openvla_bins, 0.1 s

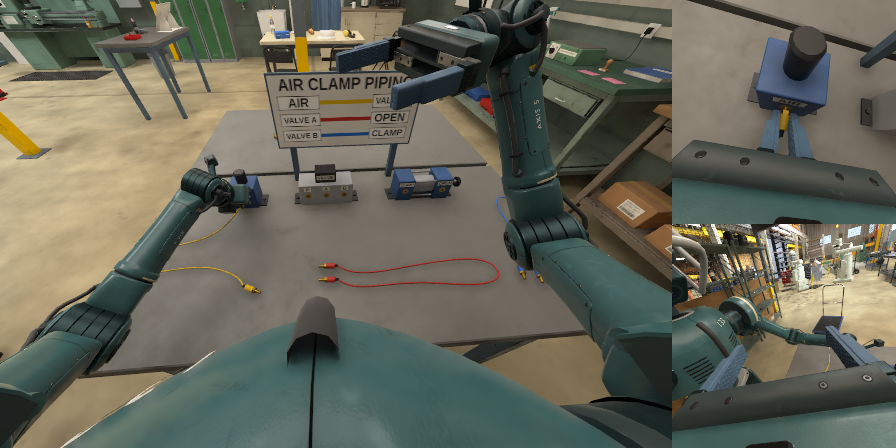R 39 -165 250, -89 40 -21, -44 -69 58, 110. L -289 -68 682, -3 6 100, 100 -6 4, 13. Base. Head -4 48. Camera 1373, 0 -67 -74

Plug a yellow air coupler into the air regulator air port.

128 128 128 128 128 128 255 128 127 129 128 128 128 0 128 128 128 128 128
